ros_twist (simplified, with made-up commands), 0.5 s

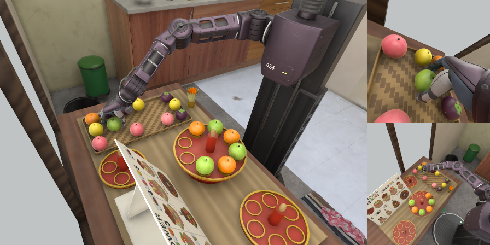R 653 -323 45, 1 0 -100, 70 -71 0, 62, tips 12 2 105, 20 76 106, 5 77 105, -8 34 55, -18 33 50. Base. Camera 903 325 659, -51 -53 -67, -75 66 6

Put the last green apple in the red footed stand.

twist: {linear: {x: 0.000, y: 0.000, z: 0.000}, angular: {x: 0.00, y: 0.00, z: 0.00}}
gripper: {position: 0.054}
thumb: {thumb_x: 0.000, thumb_y: 0.006, thumb_z: 0.000}
index: {index_x: 0.000, index_y: -0.008, index_z: 0.000}
middle: {middle_x: 0.000, middle_y: -0.015, middle_z: 0.000}
ring: {ring_x: 0.000, ring_y: 0.000, ring_z: 0.000}
little: {little_x: 0.000, little_y: 0.000, little_z: 0.000}
cmd_vel: {linear: {x: 0.000, y: 0.000}, angular: {z: 0.000}}
